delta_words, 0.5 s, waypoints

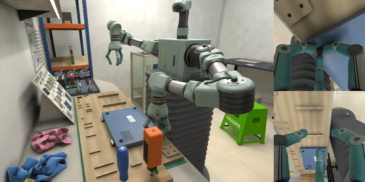R -149 190 1133, 0 100 0, 99 0 -14, 60, tips 0 -38 146, 33 19 147, -33 19 147. L 91 426 634, 0 100 0, -92 0 -38, 19, tips 0 17 132, 15 -8 133, -15 -9 133. Base. Camera 467, 0 33 94, 100 0 0

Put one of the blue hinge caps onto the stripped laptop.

R right 0 tipaway 0 open 1t500501500i500500500m500500500 L up 11 away 1t500500500i500500500m500500500 B500500500
